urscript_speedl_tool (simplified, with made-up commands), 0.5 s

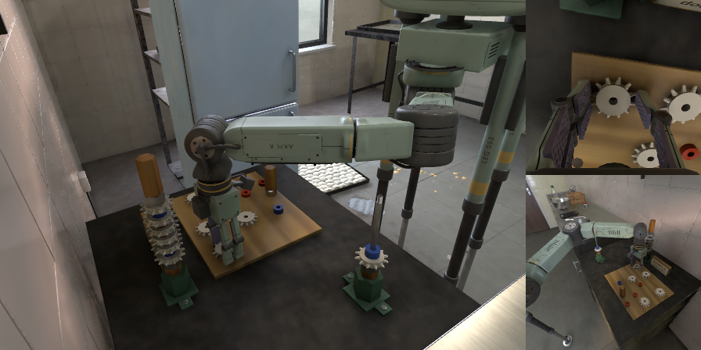R -108 497 551, 0 100 0, -63 0 78, 53. Base. Camera 525, -3 51 86, 100 5 0

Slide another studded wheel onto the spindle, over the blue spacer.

speedl(in_tool([-0.002, -0.004, -0.056, 0.00, 0.00, 0.00]), a=5)
rq_move(153)
set_base([0.000, 0.000, 0.000])
